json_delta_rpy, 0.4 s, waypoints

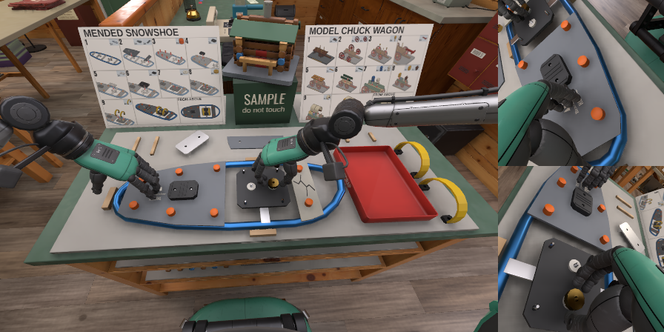R 412 -86 880, 0 -1 -100, 27 96 -1, 32, tips 15 23 124, 24 70 125, 6 70 126, -10 40 66, -21 39 59. L 397 265 883, 0 23 -97, 0 97 23, 96, tips 15 12 123, 21 -106 124, 4 -107 125, -13 -107 122, -28 -104 102. Base. Head -3 43. Camera 139 -6 1279, 63 -4 -78, -6 -100 1

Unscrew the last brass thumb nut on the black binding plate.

{"right": {"position": {"x": -1.3, "y": 1.1, "z": -1.9}, "rotation": {"roll": -0.6, "pitch": -0.1, "yaw": -32.0}, "thumb": {"thumb_x": 0.1, "thumb_y": -0.2, "thumb_z": 0.0}, "index": {"index_x": 0.2, "index_y": 0.7, "index_z": 0.4}, "middle": {"middle_x": 0.1, "middle_y": 0.1, "middle_z": -0.2}, "ring": {"ring_x": 0.0, "ring_y": -0.1, "ring_z": -0.1}, "little": {"little_x": 0.0, "little_y": -0.4, "little_z": 0.5}}, "left": {"position": {"x": -0.7, "y": 2.6, "z": -8.5}, "rotation": {"roll": 2.0, "pitch": 0.7, "yaw": 0.1}, "thumb": {"thumb_x": 0.0, "thumb_y": -0.2, "thumb_z": 0.1}, "index": {"index_x": 0.0, "index_y": -0.1, "index_z": 0.0}, "middle": {"middle_x": -0.8, "middle_y": -2.8, "middle_z": 0.9}}, "base": {"forward": 0.0, "left": -0.1, "turn_left": 0.0}}
